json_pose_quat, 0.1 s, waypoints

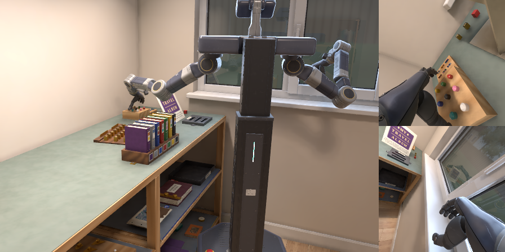R 323 -414 291, 14 0 -99, 78 62 11, 50, tips 15 14 124, 21 79 125, 4 79 125, -13 80 122, -27 82 109. L 502 669 66, 19 28 -94, -93 36 -8, 96, tips 15 34 108, 21 -128 109, 4 -129 109, -12 -129 106, -30 -122 88. Base. Camera -1736 271 590, 96 2 -28, 2 -100 2
{"right": {"position": [0.323, -0.414, 0.291], "rotation": [0.062, 0.437, 0.897, 0.030], "gripper": 0.050, "thumb": [0.015, 0.014, 0.124], "index": [0.021, 0.079, 0.125], "middle": [0.004, 0.079, 0.125], "ring": [-0.013, 0.080, 0.122], "little": [-0.027, 0.082, 0.109]}, "left": {"position": [0.502, 0.669, 0.066], "rotation": [0.158, -0.561, 0.810, 0.061], "gripper": 0.096, "thumb": [0.015, 0.034, 0.108], "index": [0.021, -0.128, 0.109], "middle": [0.004, -0.129, 0.109], "ring": [-0.012, -0.129, 0.106], "little": [-0.030, -0.122, 0.088]}, "base": [0.000, 0.000, 0.000]}

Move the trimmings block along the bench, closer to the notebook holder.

{"right": {"rotation": [0.062, 0.433, 0.899, 0.030], "index": [0.021, 0.080, 0.125], "ring": [-0.013, 0.081, 0.121]}, "left": {"position": [0.503, 0.667, 0.045], "rotation": [0.162, -0.561, 0.809, 0.065], "thumb": [0.015, 0.034, 0.109], "index": [0.021, -0.128, 0.110], "middle": [0.004, -0.128, 0.110], "ring": [-0.012, -0.128, 0.107], "little": [-0.030, -0.123, 0.085]}, "base": [0.000, 0.000, 0.001]}
